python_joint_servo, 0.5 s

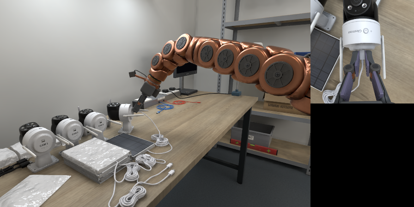R joints -48 25 13 1 19 26 -50, 701 503 859, 15 52 -84, 96 -29 0, 11. Torso joints 458. Camera -99 516 1091, 96 -11 -26, -12 -99 -2
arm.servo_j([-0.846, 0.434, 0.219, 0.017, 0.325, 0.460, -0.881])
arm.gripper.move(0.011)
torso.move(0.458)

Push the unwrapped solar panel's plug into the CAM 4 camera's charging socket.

arm.servo_j([-0.848, 0.428, 0.222, 0.025, 0.317, 0.455, -0.892])
arm.gripper.move(0.000)
